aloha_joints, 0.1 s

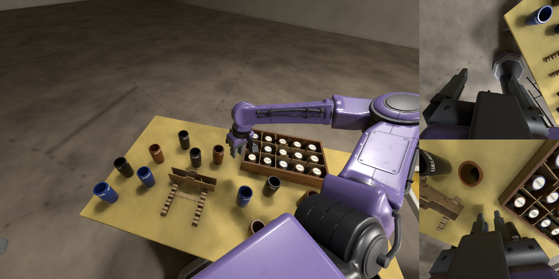R joints 143 71 26 122 -60 -85 63, 415 -332 160, 0 0 -100, 4 -100 0, 24. L joints 170 89 28 123 -30 -133 84, 379 377 302, 0 0 -100, 0 -100 0, 94. Torso joints 770. Base. Head -29 49. Camera 118 -38 703, 58 -32 -75, -48 -87 0
[2.971, 1.559, 0.496, 2.147, -0.518, -2.327, 1.465, 1.00, 2.487, 1.248, 0.453, 2.126, -1.041, -1.481, 1.095, 0.25, 0.770, 0.000, 0.000, 0.000, -0.506, 0.850]

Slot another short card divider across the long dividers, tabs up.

[2.972, 1.557, 0.497, 2.146, -0.513, -2.329, 1.467, 1.00, 2.358, 1.057, 0.592, 2.137, -1.003, -1.373, 0.971, 0.25, 0.769, 0.000, 0.000, 0.000, -0.505, 0.850]
